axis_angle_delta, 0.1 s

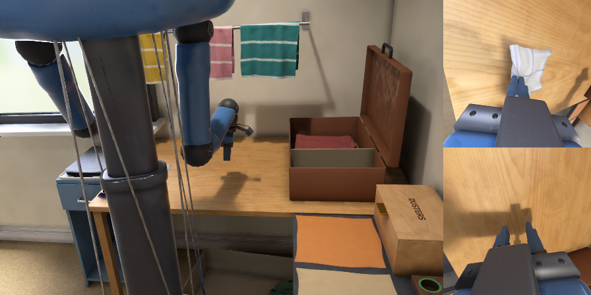R 357 -328 882, 26 4 -96, 94 -25 24, 37. L 559 48 812, -9 -44 -89, -30 -84 44, 3. Base. Camera -1080 -116 1516, 92 -12 -38, -16 -98 -8

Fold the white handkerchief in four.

right position: 0.0 0.0 0.0
left position: 0.3 1.1 -1.1; rotation: -0.96 0.28 0.00 1.8; gripper: 0.3
base: 0.0 0.0 0.0
